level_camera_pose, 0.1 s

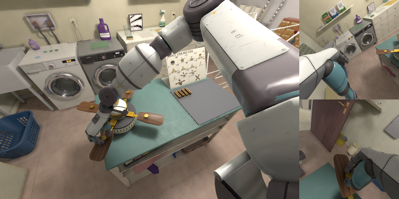R -240 562 268, 0 100 1, -75 1 -66, 13, tips 21 41 153, 34 75 154, 9 74 154. L -591 125 58, 0 100 0, 42 0 -91, 119, tips 21 14 152, 30 -130 154, 6 -130 154. Base. Head -25 46. Camera 683, 0 72 69, 100 0 0
R440640317500600501425501434013t500500500i500500500m500500500 L352531264500600500542500409119t500500500i500500500m500500500 B500500500 E500500

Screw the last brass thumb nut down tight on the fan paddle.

R440640316500600501411500454000t504525491i497487496m499490496
